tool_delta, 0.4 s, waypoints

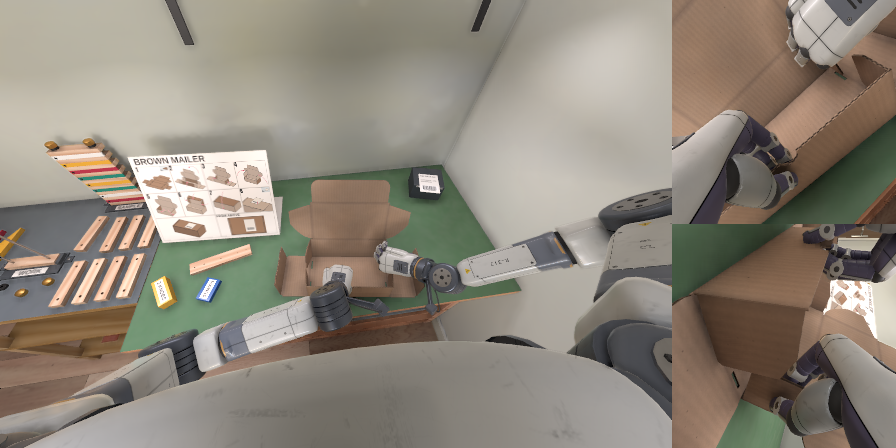R 160 650 345, -3 63 77, -100 -1 -3, 0, tips 15 40 123, 21 51 126, 5 51 125, -13 50 121, -28 49 109. L 22 646 227, 1 100 0, -15 0 -99, 0, tips 15 -41 124, 20 -53 125, 1 -51 124, -13 -49 121, -28 -51 109. Base. Head -9 54. Camera 704, 0 81 58, 100 0 0

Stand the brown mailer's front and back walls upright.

R519494498503492502500t506539475i497472485m500490494r501494497l500500500 L500498502500500499500t503461476i499524487m504513493r502507496l500500500 B500500500 E500500
